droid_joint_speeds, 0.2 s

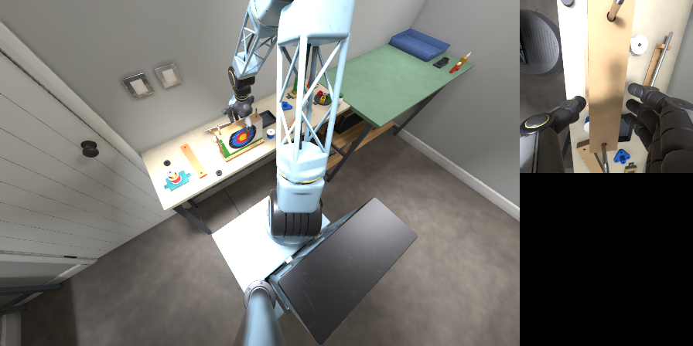R joints 36 23 21 122 -11 28 -6, 607 -158 195, 15 1 -99, 99 -2 15, 70, tips 0 -48 176, 30 45 178, 0 45 178, -30 46 178. Torso joints 680. Base. Camera -6 164 864, 40 -29 -87, -59 -81 0

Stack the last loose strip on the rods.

[0.28, -0.10, 0.08, -0.11, 0.08, 0.24, -0.37, 0.54, 0.000, 0.000, 0.000, 0.000, 0.005, 0.002, 0.000, 0.000, 0.000, 0.000, 0.000, 0.000, 0.000, 0.000, 0.000, 0.00]
